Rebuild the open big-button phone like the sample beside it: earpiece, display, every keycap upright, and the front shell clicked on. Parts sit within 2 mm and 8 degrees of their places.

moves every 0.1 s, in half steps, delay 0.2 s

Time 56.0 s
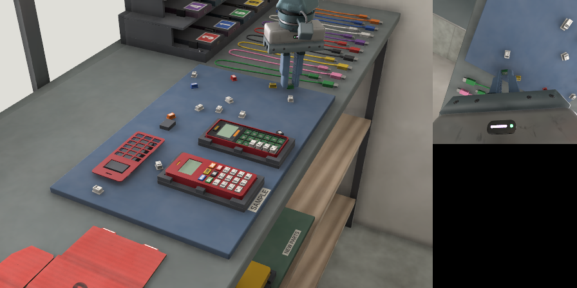C534 R538628498501600500401501484012e588508460

R459466418500460500500
R452478403500456500500
R450492397500454500500
R450498397500454500500
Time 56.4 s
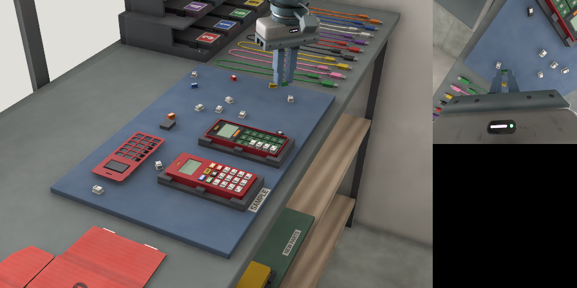C534 R531620486500600500408501462012e589504454

R450500395500454500500
R450500397498454500500e477506479
R450502399498454500500e475510481
R455506408500456500500e473512484
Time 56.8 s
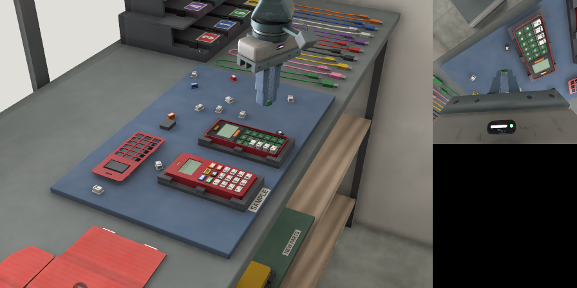C534 R521620464500600501425501434012e585503447

R461508420500458500500
R473514445500468500500
R486516471498480500500
R495514490500490500500
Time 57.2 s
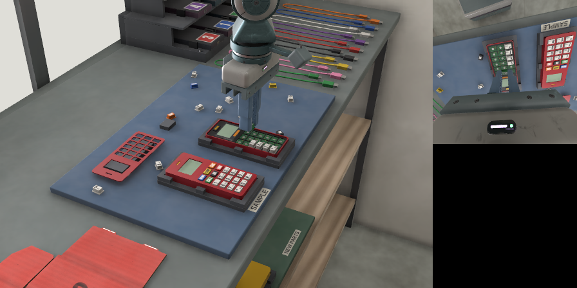C534 R512621447501600500449501414012e580505443

R498510498
hold
hold
hold
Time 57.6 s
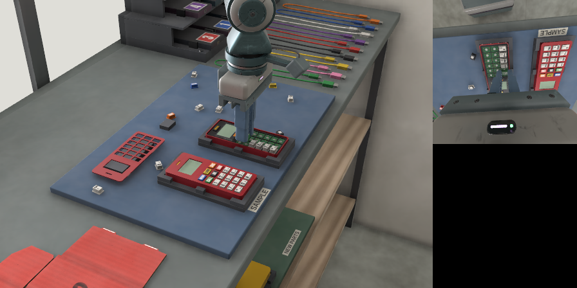C534 R511624444501600500455501411012e577507443

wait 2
R502504500
R502508500500502500500
R500510500
R500508500
R500506500
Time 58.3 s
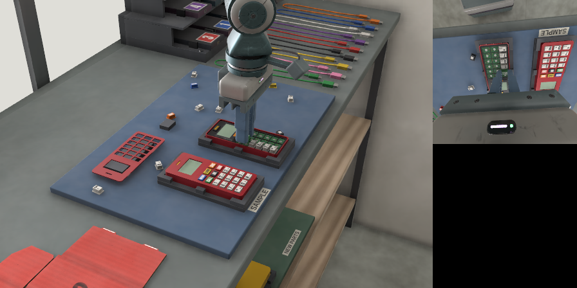C534 R511625444501600500454501411012e577507443

R500504500500500500510
R500502500500500500507
hold
hold
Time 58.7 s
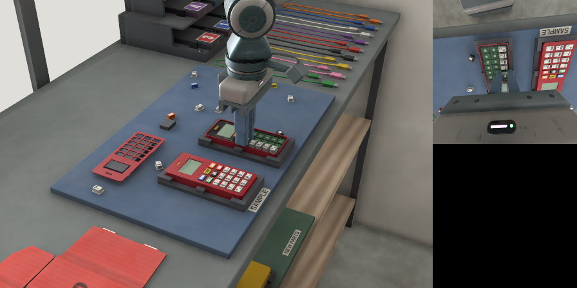C534 R511626444501600501454501411012e576508443

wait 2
R500490500
R500480502500496498500
R497472512500478498500
R490470529500454500500
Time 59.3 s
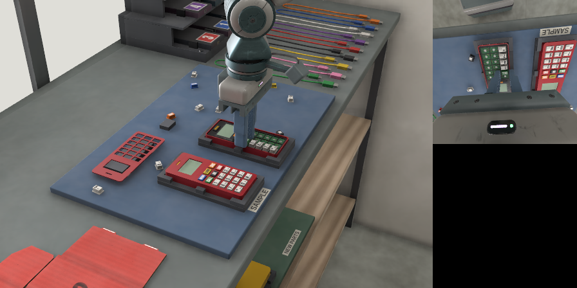C534 R511626444501600500454501411019e576508443

R477478559500422500500
R465492586500400500500
R458502605498388500500
R456500611498386500500
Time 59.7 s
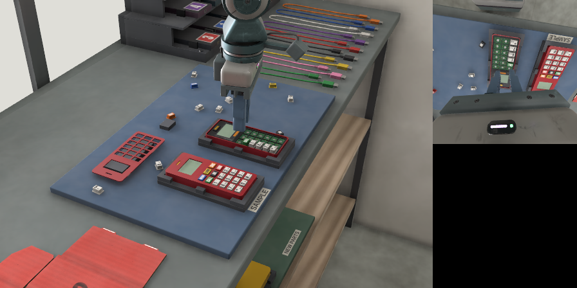C534 R509620450501600501483501401019e578508448

R458498611500386500500
R456500611500386500500e490574579
R456500611500384500500
R458502609500384500500
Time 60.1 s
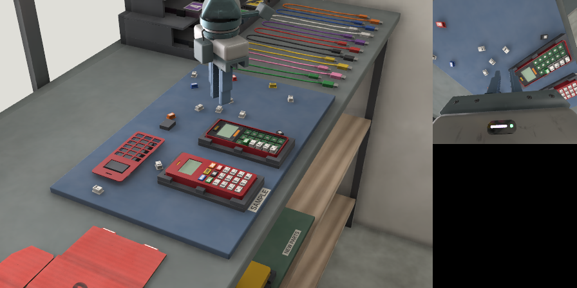C534 R500620472502600500559499419019e576519464

R462506598500386502500
R467514582500392502500
R477522557500418502500
R488528529500446500500
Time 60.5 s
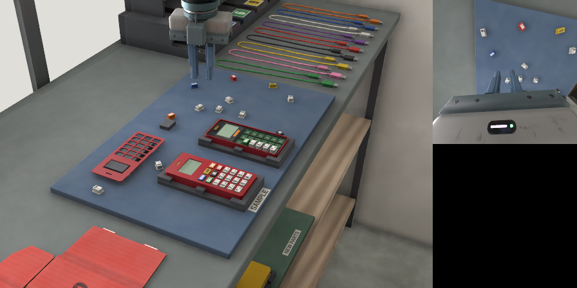C534 R492621494502600500599498487019e573536477

R495522510502474500500
R498512502
hold
hold
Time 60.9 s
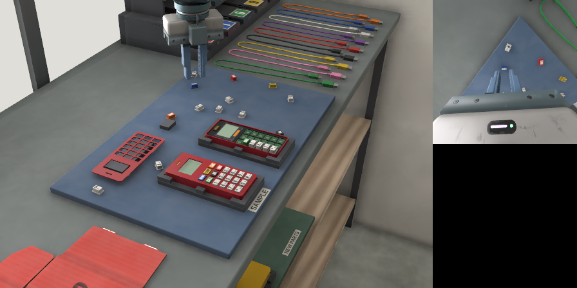C534 R489626502502600500595498530019e570546480

R498500500
hold
hold
hold
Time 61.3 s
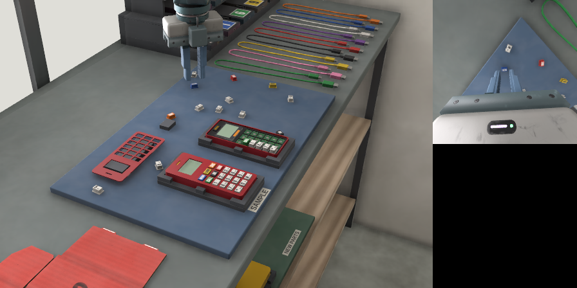C534 R488626502502600501595498530019e570546480

R500510500
R500518498500498500500
R500522498
R502516500
R502512500
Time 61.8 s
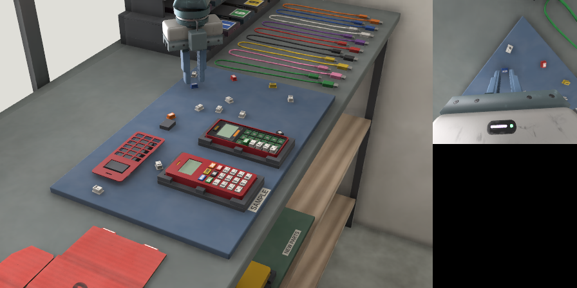C534 R488628502502600501595498531019e570547480

R500508500
hold
R500502500
R500500500500500500490
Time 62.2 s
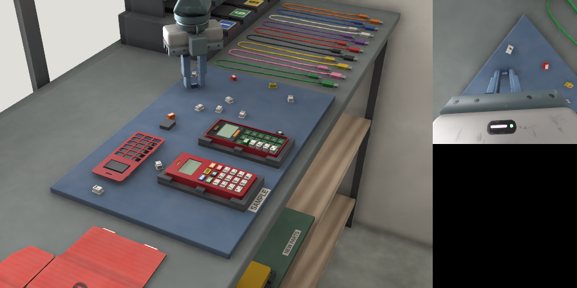C534 R488631502502600501595498531019e569548481

hold
R500500500
R500500500500500500495
hold
R500500500500500500504
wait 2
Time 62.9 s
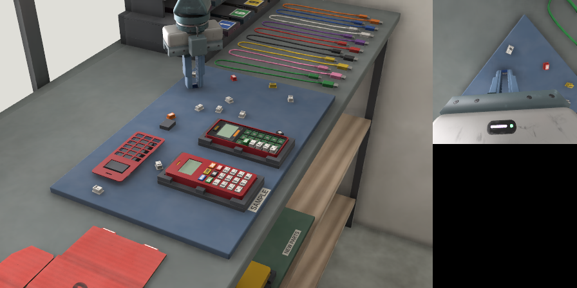C534 R488631502502600501595498531012e569548481

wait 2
R500490500498500502500
R502480498498504502500
R505468490500522502500
R510462473500546500500e516460491
R519458443500578500500e521436481
R529464414500600500500e524418467
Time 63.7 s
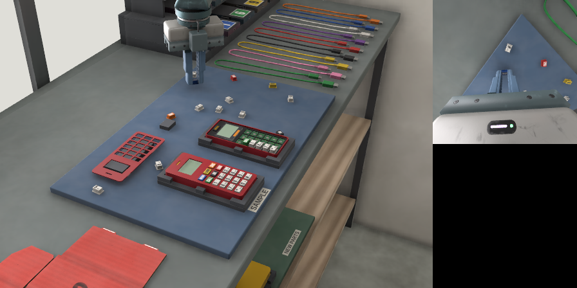C534 R489627501501600500597499525012e571545480

R536478398500612500500
R538492392498614500500
R540500394498616498500
R538500392498616498500
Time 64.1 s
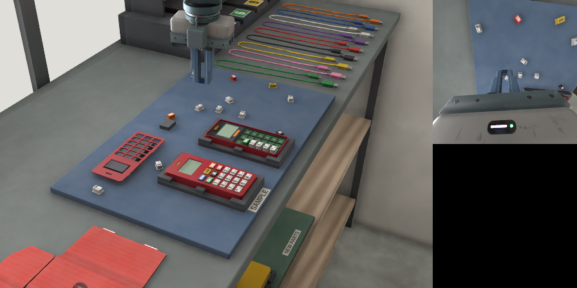C534 R494620486500600501592501462012e575530474

R538500392498614500500
R538500394498614500500
R535504404498614500500
R529508418498608498500
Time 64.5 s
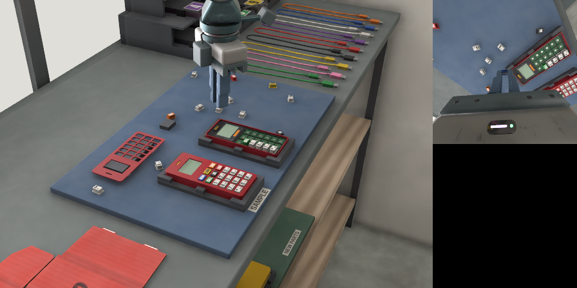C534 R502620464500600500536500407012e577515459

R519514445498582498500
R510518471500554500500e493498478
R503516490500526500500
R502510498
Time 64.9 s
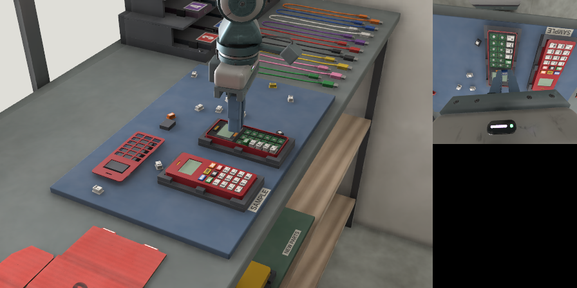C534 R508622447500600500465500406012e576508445

hold
hold
R500500500
hold
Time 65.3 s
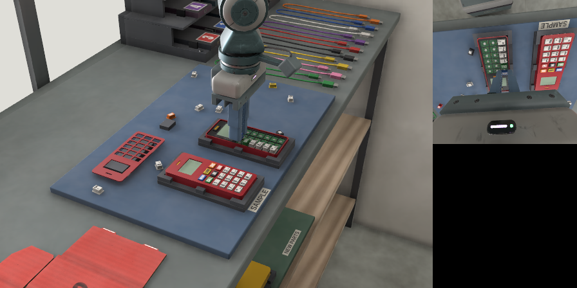C534 R508624446500600500454500411012e575509445

hold
R500504500
R502508502
R502508502
R500506500
R500504500
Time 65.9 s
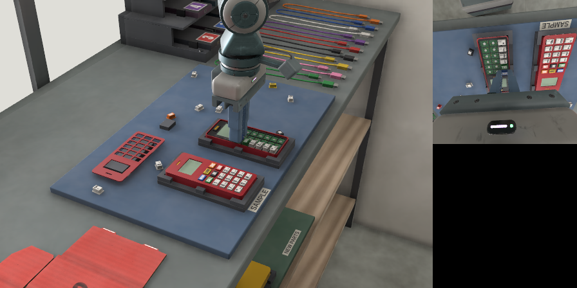C534 R508625446500600500454500411012e575509445

R500504500500500500510
R500502500500500500507
hold
R500500500
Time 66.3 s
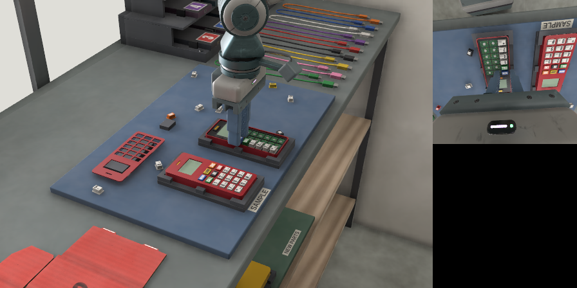C534 R508626446500600500454500411022e575509445

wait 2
R500490500
R500480502502502500495
R495470514502512500500
R490470533500526500500
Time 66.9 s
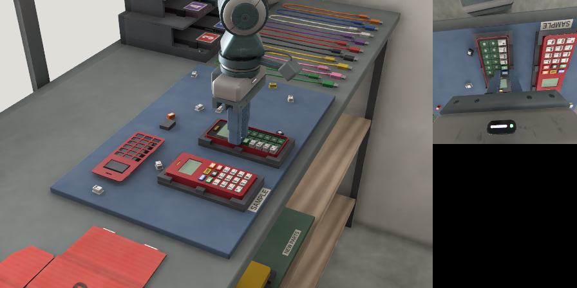C534 R508625446500600500454500411019e575509445

R480480571500542500500
R470492604500554500500
R463500626500560500500
R459502633500562500500
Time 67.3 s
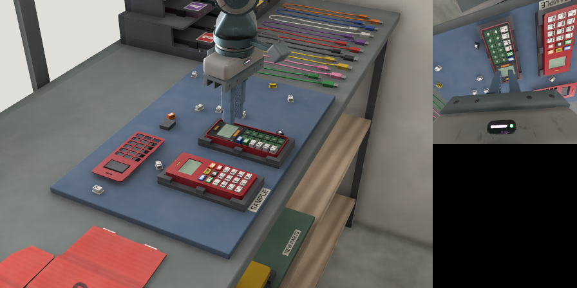C534 R505620456501600501436501423014e576508445

R459500633500562500500
R461500632500560502500
R461500632500560502500
R461500630500560502500
